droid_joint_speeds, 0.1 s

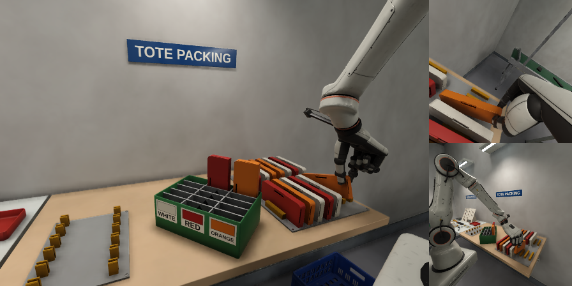R joints 34 7 133 -73 48 112, 362 -354 122, 7 -4 -100, -33 -94 1, 5, tips 21 47 177, 22 85 178, 9 62 94, -14 58 84, -30 58 75. Torso joints 542. Base. Camera 146 399 395, 74 -63 -24, -64 -77 2

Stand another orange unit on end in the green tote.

[-0.04, -0.14, -0.29, 0.22, 0.04, -0.19, 1.00, 0.000, 0.000, 0.000, 0.000, 0.000, 0.000, 0.000, 0.000, 0.000, 0.000, 0.000, 0.000, -0.005, 0.010, -0.005, 0.000, 0.000, 0.000, 0.00]
